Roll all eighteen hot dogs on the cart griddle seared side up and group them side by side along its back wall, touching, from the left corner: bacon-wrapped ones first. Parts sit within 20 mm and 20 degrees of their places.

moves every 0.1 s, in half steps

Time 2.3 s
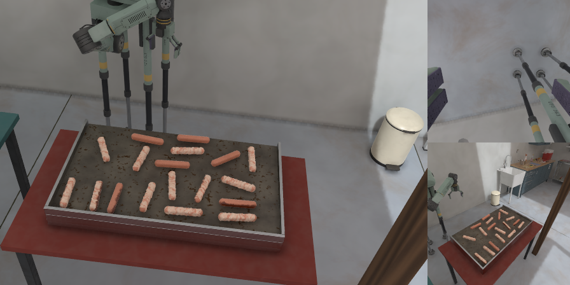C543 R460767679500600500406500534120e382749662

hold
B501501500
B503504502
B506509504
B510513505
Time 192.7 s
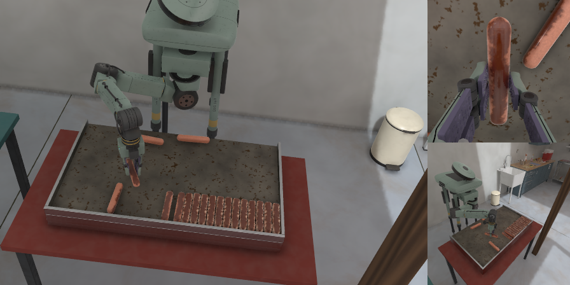C543 R446803530500600501406500466024e409759610

R562502443497534500500e538484438
R561504445497534500500e537490439
R555506450499534499500e530512438
R547510457500534500500e525520444
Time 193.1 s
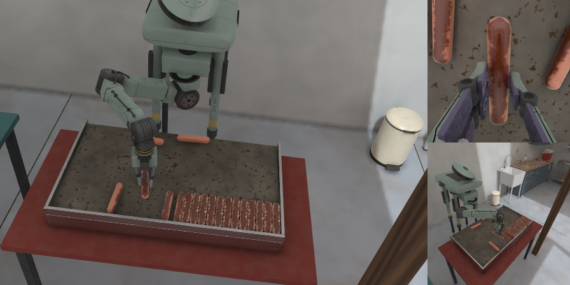C543 R459803519500600500400500491024e416758597

R535516468500530500500
R524518478499524501500
R510512488
R504506496499504499500
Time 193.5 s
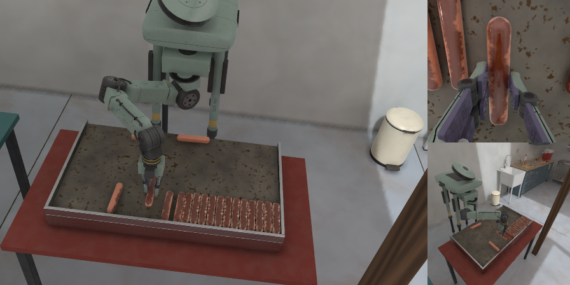C543 R464807514499600500400499508024e420760591

hold
hold
R517508477
R529522455
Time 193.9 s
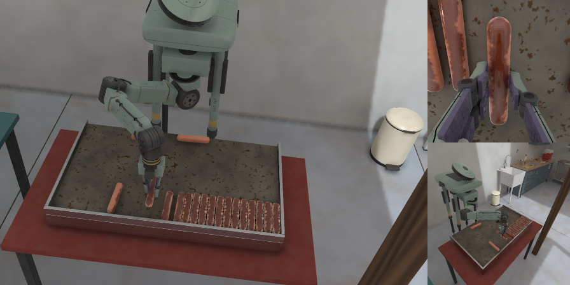C543 R465807512500600500400500508024e420760590

R529540460
R515550481
R512538495499500501500e502510493
R517522498
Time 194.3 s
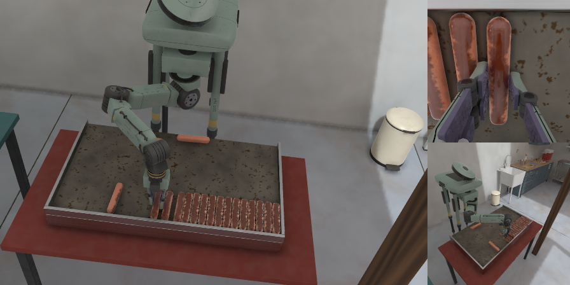C543 R470816507500600500400500508024e423765584

R520506498
R516504499500500500512
R507502499
hold
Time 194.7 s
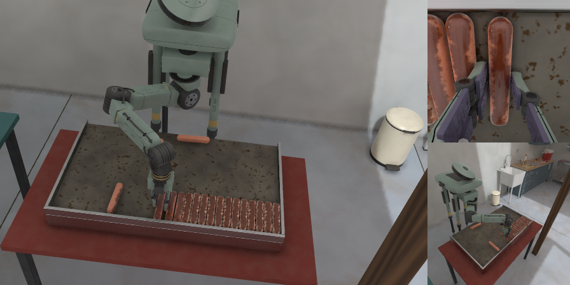C543 R473817507500600500400500508031e425765582

hold
hold
hold
R497500500
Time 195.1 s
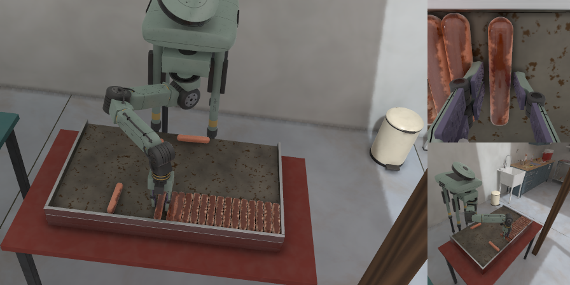C543 R473817507500600500400500508036e425765582

R496496501
R496470501
R499442501499498499464
R498428510499490499500e507468510
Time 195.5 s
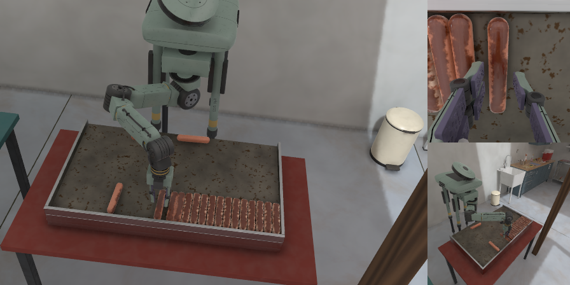C543 R472811507500600500400500507036e425763583

R495434524500482500500
R491448543501470501500
R487468560500464500500
R484480577500460500500e458496555
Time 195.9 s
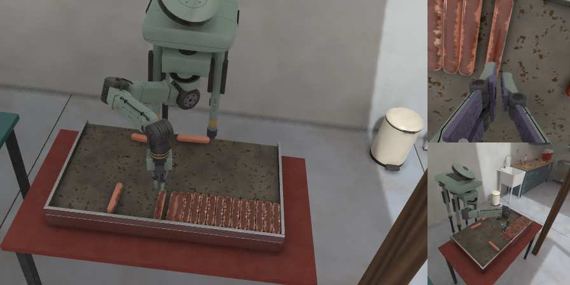C543 R470800516500600499401500486001e422758589

R482486587501460499500e455498563
R482490593503460500500e455504566
R482494590503460500500e456512562
R482498593503458500500e458518563
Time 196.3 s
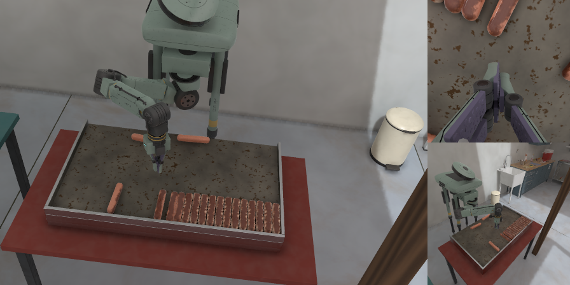C543 R466798535500600499409500458000e412759602

R480498591501460499500e460522563
R480500594501460499500e462528565
R482500593503460500500e466522566
R482502593503460500500e475502580
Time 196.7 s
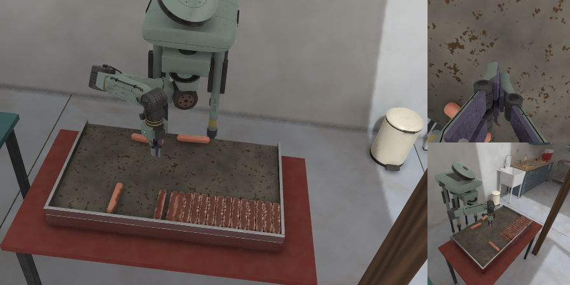C543 R462798554500600499425499434000e405764616

R482502590503460500500e479498587
R480502594501460499500e486492597
R482502593501458499500e486504594
R482504590503460500500e493502596
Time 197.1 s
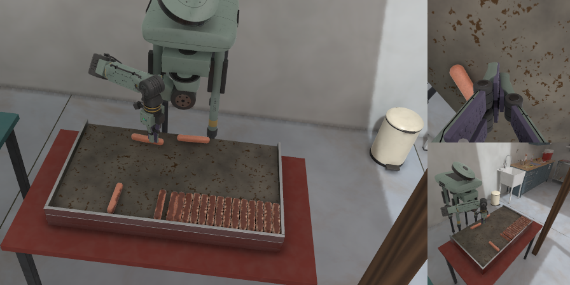C543 R459798573500600499447499415000e401763636

R482506590503460500500e500502600
R484506583501460499500e503508595
R487506572501460499500e503512584
R491510552501466499500e508506565
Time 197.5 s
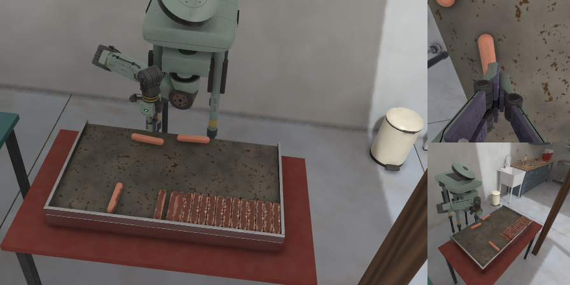C543 R455799589500600499473500404000e401765655

R493510536503474500500e512496551
R496508517501486501500e507494529
Re502496509
R500500500
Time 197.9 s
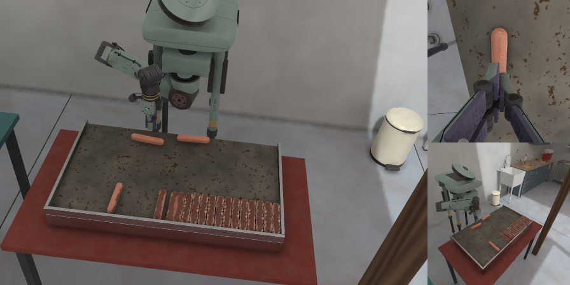C543 R455801592500600500481500402000e403764662

R500500500501500499500
R499502501
R496516504507500499500
R493530507514500498500
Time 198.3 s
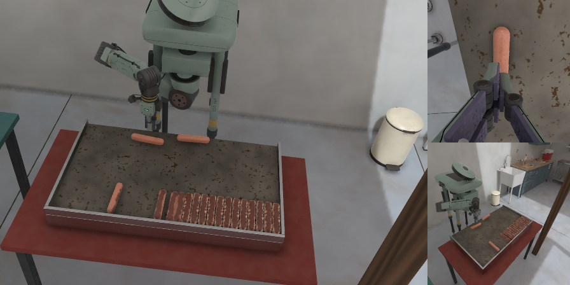C543 R454803593501600503481503402000e402765662

R491536508517500495500e496506490
R491536508517500495500e496506490
R491534508516500496500e496506490
R494530505513500499500
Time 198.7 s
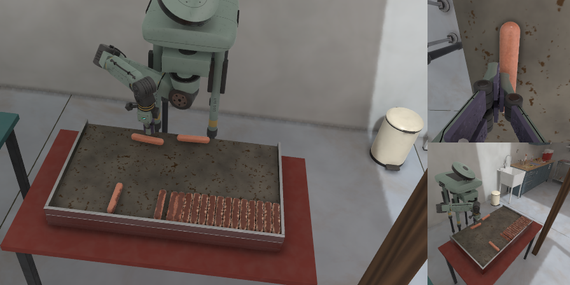C543 R452810594504599515482516403000e401767659

R496524504
R499520501503500500500
R500514497
R499506490
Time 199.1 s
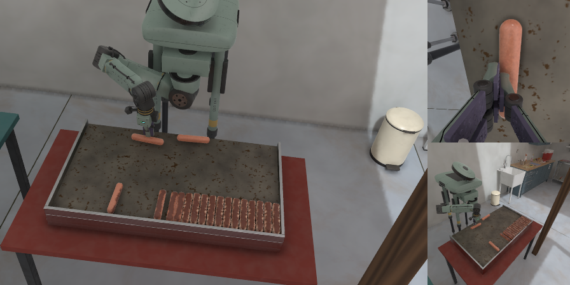C543 R452813594504598518482518403000e400768658

R495504474
R492506459
R491508454e497494464
R492508459
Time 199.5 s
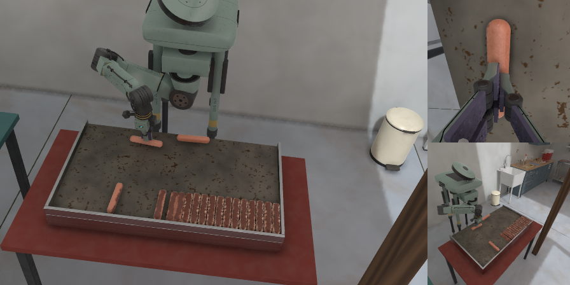C543 R450813587504598518482518403000e400767652

R495498474
R500484494
R505484520
R505496536
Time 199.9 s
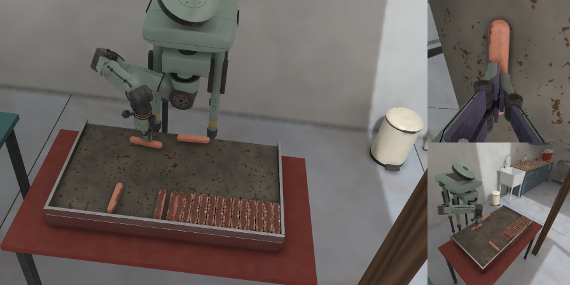C543 R451811587504598518482518403000e400766650

R504510529
R502514511e499504511
R501512499e500498500
R499506490
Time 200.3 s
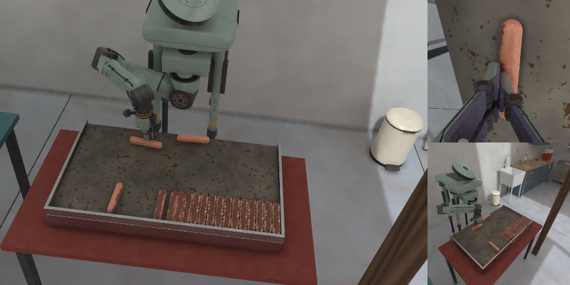C543 R451813590503598518482518403000e400767654

R495504474
R492506459
R491508454
R492508459e500496467
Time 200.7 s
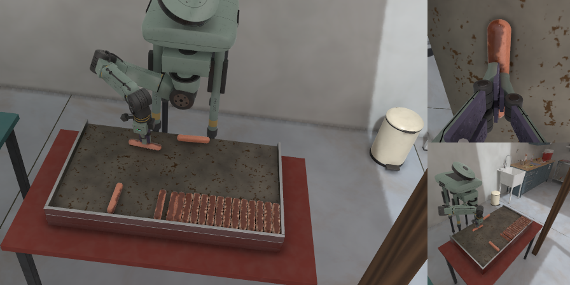C543 R450813582504598518482518403000e400767648

R495498474
R499484490497500500538
R498474504489500502500
R497474511480500505500
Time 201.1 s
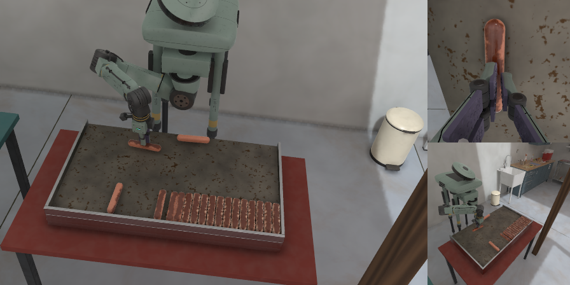C543 R449810581503599513481513403009e400765647

R498474515477500505500
R498476515479500503500
R498486510486500502500
R498496504
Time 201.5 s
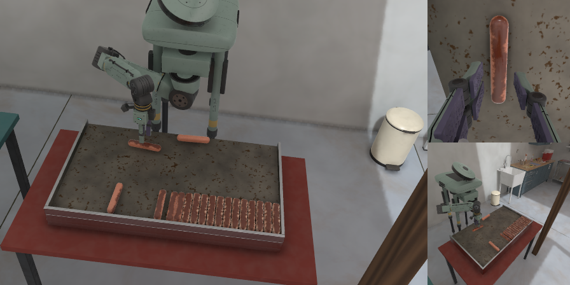C543 R449806583500600500481500402038e400767656

hold
hold
R501516499e500500500
R504532499e497508500
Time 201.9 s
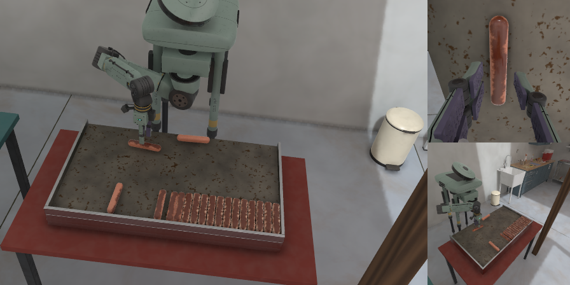C543 R449808583500600500481500402038e400768656

R504542499e496514501
R501542499500500500484e494518503
R500536500
R500526500
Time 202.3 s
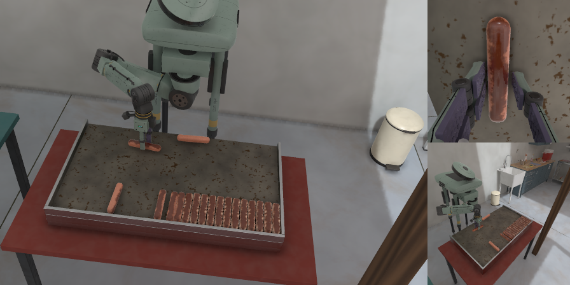C543 R449816583500600500481500402029e399771657

R500512500
hold
hold
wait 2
R500472500
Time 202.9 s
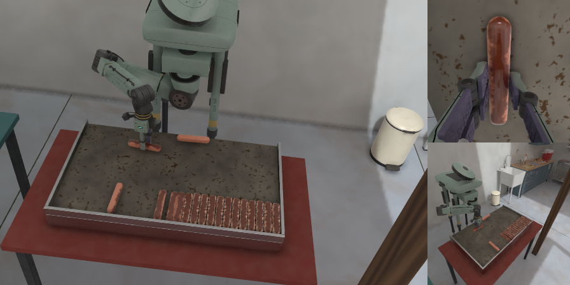C543 R449817583500600500481500402024e399772657

R500444500e509470498
R500438492500508500500
R502454482500520500500
R504470463500530500500
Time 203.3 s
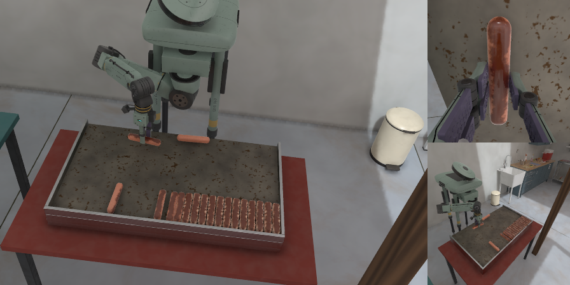C543 R449806581500600500475500403024e401765655

R506478451500536500500
R507486439500540500500
R509490432500540500500e503482432
R510492428500540500500e503488427
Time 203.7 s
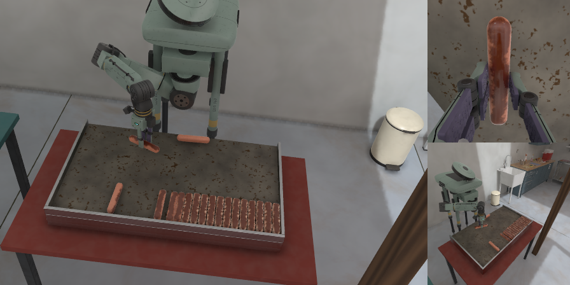C543 R451803569500600501450501414024e403758644

R509494427500538500500e503496427
R509494427499540501500e506500427
R510496428497540500500
R509498427497540500500e516492437
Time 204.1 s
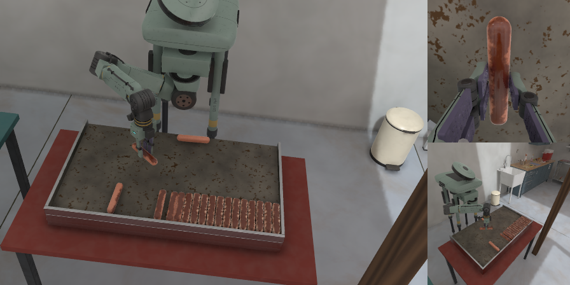C543 R453802554501600501427501431024e404757629

R509500430499538501500e512506433
R510502428500538500500e514508430
R509502427500540500500e521496437
R507502428499540501500e524494443
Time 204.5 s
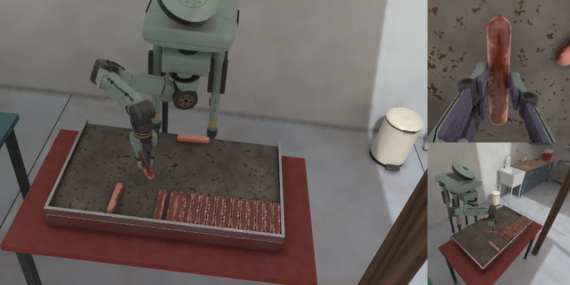C543 R455802539501600501411501454024e408757615

R509504430499540501500e520514436
R509508427497540500500e521518434
R509510427499540501500e527506443
R510508434499540501500e529496452
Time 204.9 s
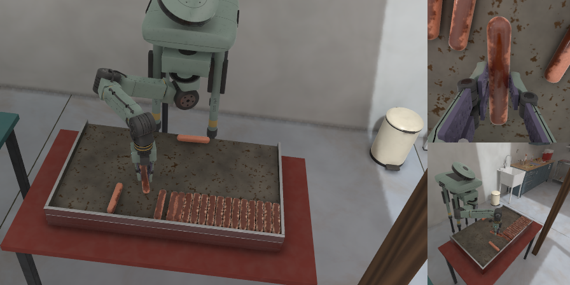C543 R457803524500600501402501482024e413759602

R508510444499538501500e526496460
R503514459497534500500e518500473
R503516473499526499500e511502485
R502510487499514499500
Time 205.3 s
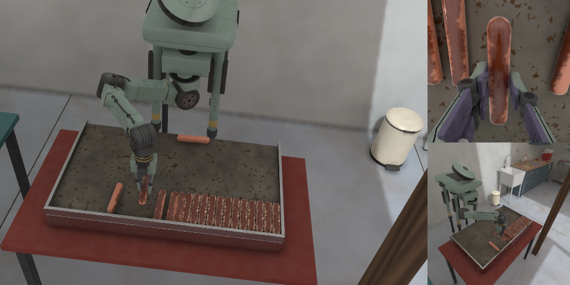C543 R458806515501600500400501506024e417759595

hold
R500500500499500501500
hold
R502502496
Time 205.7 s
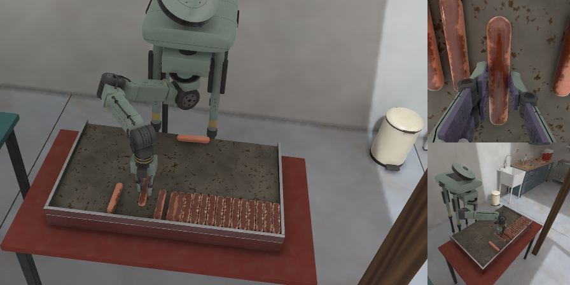C543 R458807514500600500400500508024e418759595

R514510477
R526522457
R526540460
R516550480
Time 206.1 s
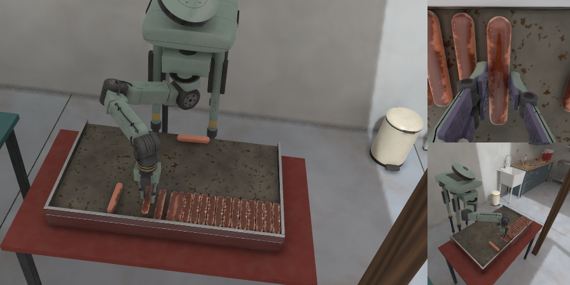C543 R462811508500600500400500508024e421762588

R514540495
R520522498e505502493
R521508500
R517502498500500500512
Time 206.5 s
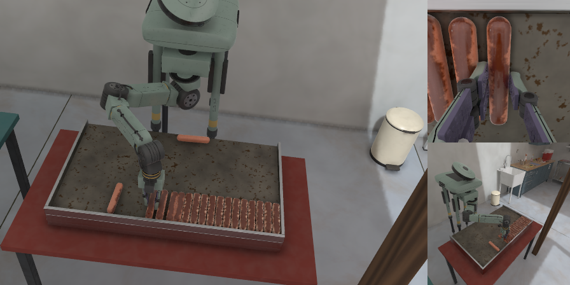C543 R465817507500600500400500508024e422763586

R510504499
hold
hold
hold
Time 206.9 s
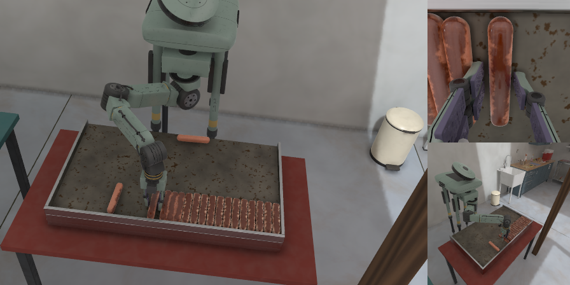C543 R467817507500600500400500508036e422764586

hold
R497498500
R494494500
R494468500
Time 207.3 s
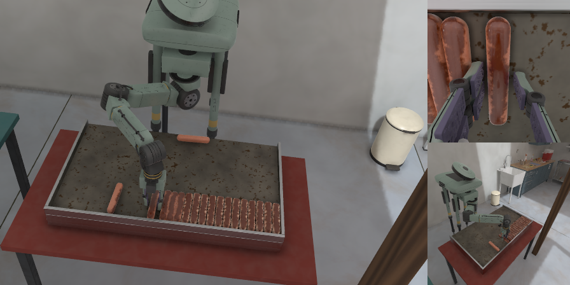C543 R466816507500600500400500508036e422763586

R497442500
R500436500
R501450501e513472502
R500472500
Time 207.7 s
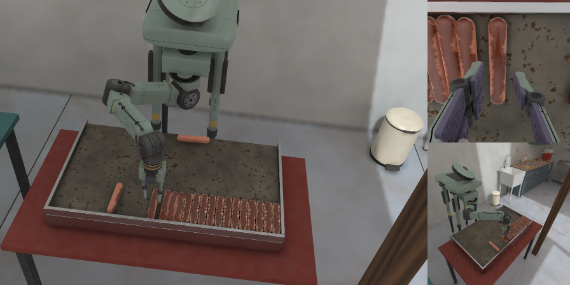C543 R466805507500600500400500508036e424759586

hold
hold
R500502500
B499500500
B492497499
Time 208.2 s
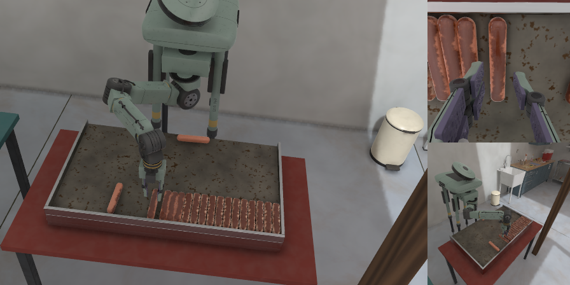C543 R466804507500600500400500508036e424758587

B482494498
B476491497
B481493498
hold
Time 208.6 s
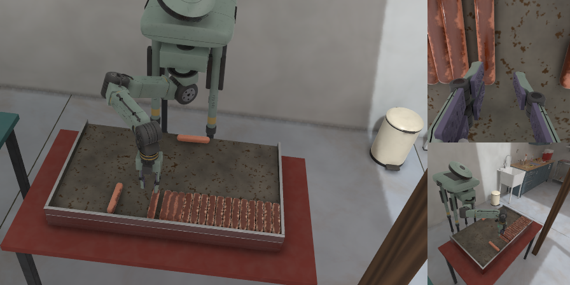C543 R462804516500600499400500509036e421758595

hold
hold
hold
hold
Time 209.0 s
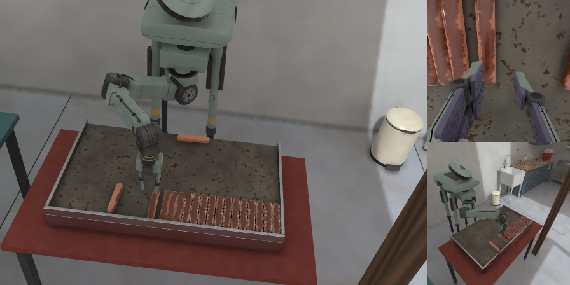C543 R462804515500600500400500508036e421758595

hold
R505486509500490500464
R509474522500480500500
R519472539500470500500
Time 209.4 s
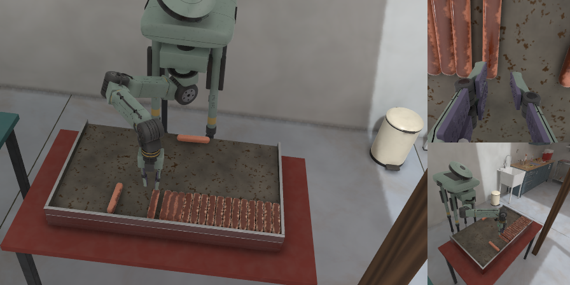C543 R464801518500600500400500500025e421757596

R525482553501464501500
R532488568501458501500e482490530
R536490575501458499500e477492534
R539492578501460499500e477498532
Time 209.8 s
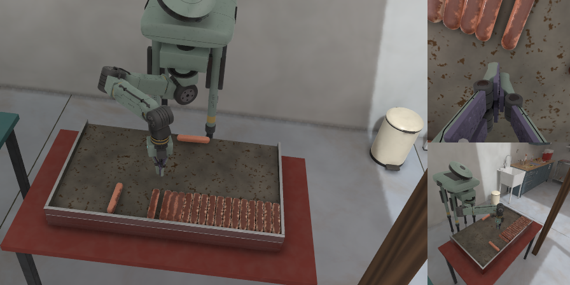C543 R471798532500600500404500471000e417755602

R539496578501460499500e479504527
R538498577501460499500e482504525
R539498581501458499500e483504523
R539498581503458500500
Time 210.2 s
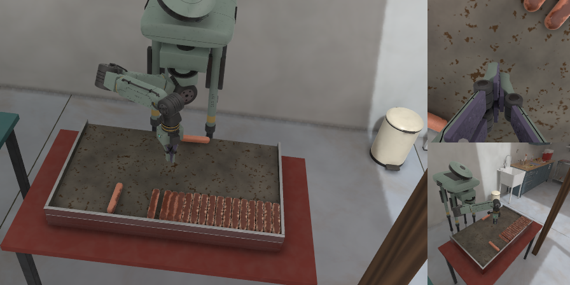C543 R478798549500600499417500445000e413756608

R537500580503460500500
R539500581501460499500
R537500580501460499500e491508508
R539502578501460499500e496506504
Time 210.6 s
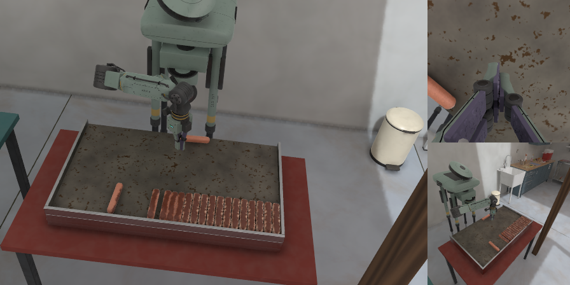C543 R486798565500600499436499423000e411758610

R540502580503460500500e499506499
R539502578503458500500e500508492
R539502578501458499500e503506489
R539504578501460499500
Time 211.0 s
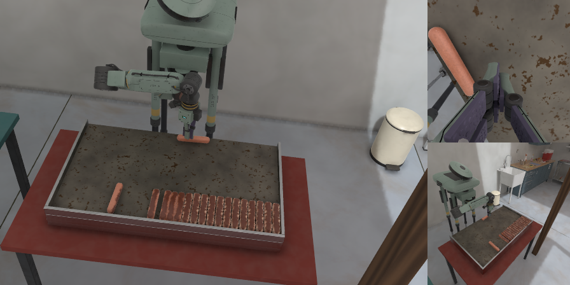C543 R494798581500600499461499408000e411759609

R539506578501460499500
R535506571503460500500
R531506564503460500500
R523508546501466499500
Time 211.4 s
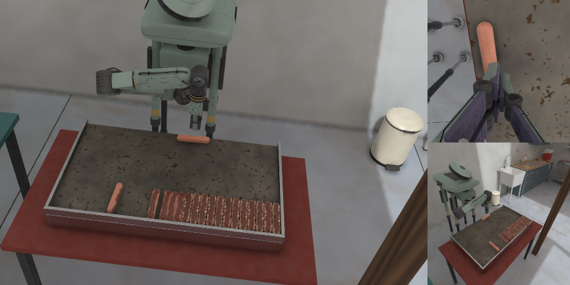C543 R501800595499600500488499401000e413760604

R516510529501474499500
R508508515501484499500
Re501498501
hold
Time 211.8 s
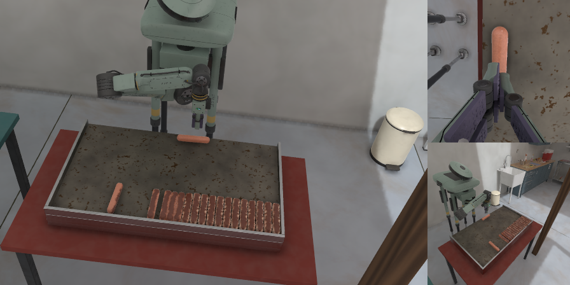C543 R502801598500600500498500400000e414761602

hold
R497514503508500500500
R491530505514500501500
R490538507518500499500
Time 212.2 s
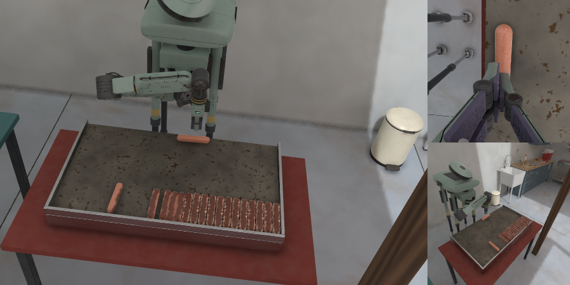C543 R501805599500600506498506400000e414763601

R490536507518502499500
R490534507516500499500
R491530505511500501500
R496524504506500500500
